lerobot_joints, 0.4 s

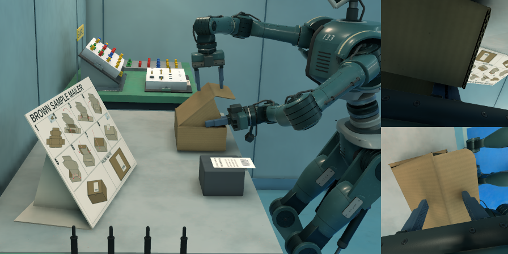R joints 97 14 -89 74 102 -98 -28, 490 -34 988, -13 0 -99, -99 2 13, 68. L joints 65 36 -105 119 -22 -88 105, 506 111 898, 98 1 -18, -2 100 -2, 2. Torso joints 359. Base. Camera 709 1755 1398, -8 -95 -30, -100 7 4
{"right_j1.pos": 96.8, "right_j2.pos": 13.9, "right_j3.pos": -89.2, "right_j4.pos": 74.1, "right_j5.pos": 102.4, "right_j6.pos": -97.9, "right_j7.pos": -27.8, "right_grip.pos": 62, "left_j1.pos": 65.5, "left_j2.pos": 36.1, "left_j3.pos": -105.1, "left_j4.pos": 119.3, "left_j5.pos": -22.3, "left_j6.pos": -88.3, "left_j7.pos": 105.2, "left_grip.pos": 2, "t1.pos": 359.5, "forward.pos": 0.0, "left.pos": 0.0, "turn_left.pos": 0.0}

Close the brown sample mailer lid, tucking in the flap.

{"right_j1.pos": 97.7, "right_j2.pos": 18.7, "right_j3.pos": -93.0, "right_j4.pos": 89.1, "right_j5.pos": 89.4, "right_j6.pos": -87.1, "right_j7.pos": -18.2, "right_grip.pos": 45, "left_j1.pos": 65.4, "left_j2.pos": 36.3, "left_j3.pos": -105.0, "left_j4.pos": 119.5, "left_j5.pos": -22.5, "left_j6.pos": -87.5, "left_j7.pos": 105.7, "left_grip.pos": 0, "t1.pos": 360.6, "forward.pos": 0.1, "left.pos": 0.0, "turn_left.pos": 0.0}
